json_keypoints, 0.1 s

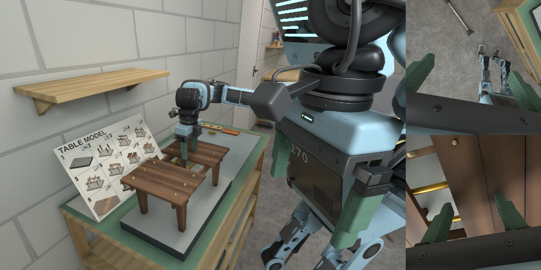R 461 -199 219, -1 0 -100, -65 -76 0, 62. L 400 318 440, 0 0 -100, 0 -100 0, 110. Base. Camera 573 490 621, -21 -88 -43, -97 22 1
{"right": {"points": [462.1, -198.8, 339.0, 487.9, -167.6, 218.8, 434.4, -229.8, 219.2]}, "left": {"points": [400.2, 318.4, 559.9, 400.2, 253.1, 440.1, 399.8, 383.1, 439.7]}, "base": [0.0, 0.0, 0.000]}

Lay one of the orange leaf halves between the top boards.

{"right": {"points": [463.3, -198.3, 344.5, 488.9, -167.3, 224.2, 435.4, -229.5, 224.8]}, "left": {"points": [400.5, 318.4, 559.7, 400.5, 253.1, 439.9, 400.1, 383.1, 439.5]}, "base": [0.1, 0.0, 0.000]}
